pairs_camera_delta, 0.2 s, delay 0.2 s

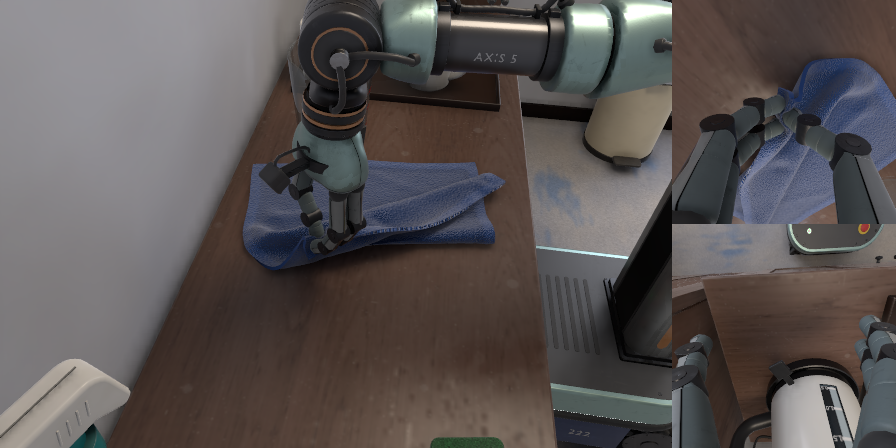R 302 -456 1044, 0 71 71, -17 70 -69, 126, tips 0 -75 146, 12 74 147, -12 74 147. L -16 11 632, -9 72 69, -66 -56 50, 0, tips 0 8 145, 12 -7 147, -12 -7 147. Camera 1323, 0 -71 -71

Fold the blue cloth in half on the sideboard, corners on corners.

R: position x=+0 y=+0 z=+0 rotation rx=+0.0 ry=+0.0 rz=+0.0 | L: position x=-21 y=-49 z=+24 rotation rx=+0.9 ry=+2.6 rz=+16.1 thumb thumb_x=+0 thumb_y=-25 thumb_z=-15 index index_x=+0 index_y=+21 index_z=-11 middle middle_x=+0 middle_y=+20 middle_z=-10
